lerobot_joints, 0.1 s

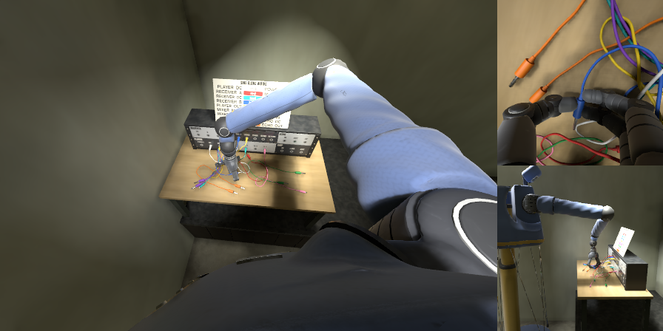R joints 84 28 -116 102 -65 -14 162, 682 -114 25, 3 -5 -100, 100 1 3, 5, tips 0 -15 157, 15 12 159, -15 13 160. Torso joints 907. Head -19 53. Camera 128 -11 856, 57 -20 -80, -32 -95 1
{"j1.pos": 83.8, "j2.pos": 28.4, "j3.pos": -116.0, "j4.pos": 102.2, "j5.pos": -64.7, "j6.pos": -13.7, "j7.pos": 162.3, "grip.pos": 3, "thumb_x.pos": 0.0, "thumb_y.pos": -15.0, "thumb_z.pos": 157.4, "index_x.pos": 15.2, "index_y.pos": 12.4, "index_z.pos": 159.3, "middle_x.pos": -15.2, "middle_y.pos": 12.5, "middle_z.pos": 160.2, "t1.pos": 906.9, "pan.pos": -18.9, "tilt.pos": 53.0}

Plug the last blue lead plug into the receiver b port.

{"j1.pos": 87.0, "j2.pos": 28.1, "j3.pos": -115.6, "j4.pos": 104.1, "j5.pos": -66.0, "j6.pos": -11.7, "j7.pos": 153.4, "grip.pos": 0, "thumb_x.pos": 0.0, "thumb_y.pos": 3.1, "thumb_z.pos": 145.6, "index_x.pos": 15.2, "index_y.pos": -2.8, "index_z.pos": 151.0, "middle_x.pos": -15.2, "middle_y.pos": -5.5, "middle_z.pos": 149.9, "t1.pos": 911.8, "pan.pos": -18.8, "tilt.pos": 52.9}
